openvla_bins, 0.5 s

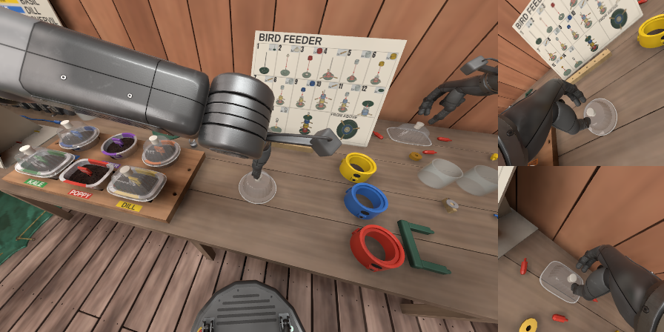R 576 -162 531, -1 63 77, 16 -76 63, 32, tips 15 23 125, 23 70 125, 6 70 125, -10 41 66, -22 39 59. L 23 1 389, -1 63 77, -22 75 -62, 32, tips 15 -24 125, 24 -70 126, 6 -70 125, -10 -40 66, -21 -39 60. Base. Camera 395, 1 -63 -77

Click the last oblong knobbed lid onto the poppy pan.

128 141 145 128 136 138 66 129 134 127 128 126 128 128 126 128 128 128 128 128 128 128 128 143 147 128 128 128 64 129 122 126 128 130 127 128 130 127 128 128 128 128 128 128 128 128 128
